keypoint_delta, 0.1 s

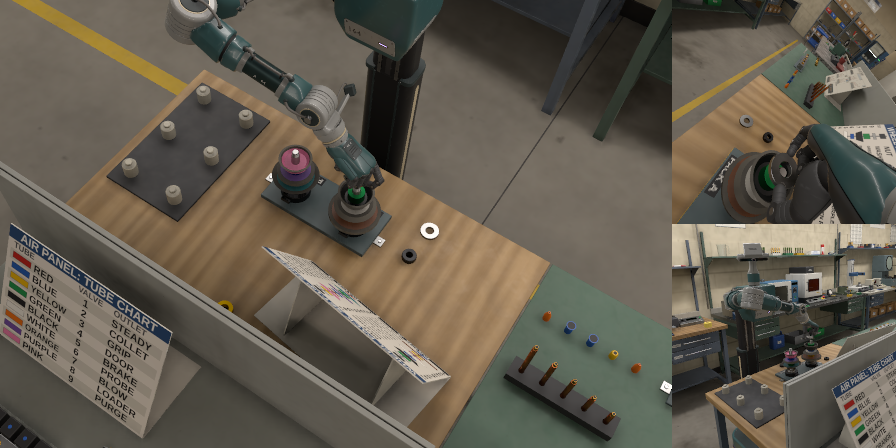R 101 1469 1014, -1 100 -1, 83 0 -55, 25, tips 16 19 107, 16 74 107, 6 45 63, -10 43 56, -22 42 51. Base. Camera 2506, 3 85 52, 100 -4 0

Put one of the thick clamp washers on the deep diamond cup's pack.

R500500500512500491487500508t502507499i501494498m500500500r500500500l501500500 B500500500
